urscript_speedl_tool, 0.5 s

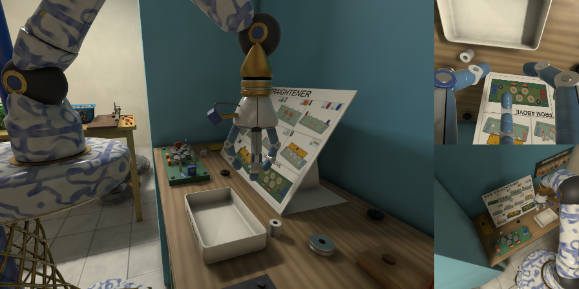R 77 174 408, 1 100 0, 8 0 100, 52, tips 0 -34 146, 29 17 147, -29 17 147. Base. Camera 280, 0 29 96, 100 -1 0

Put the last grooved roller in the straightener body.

speedl(in_tool([-0.179, -0.177, 0.013, 0.00, 0.01, -0.10]), a=5)
rq_move(163)
set_thumb([0.000, 0.000, 0.000])
set_index([0.000, 0.000, 0.000])
set_middle([0.000, 0.000, 0.000])
set_base([0.000, 0.000, 0.000])
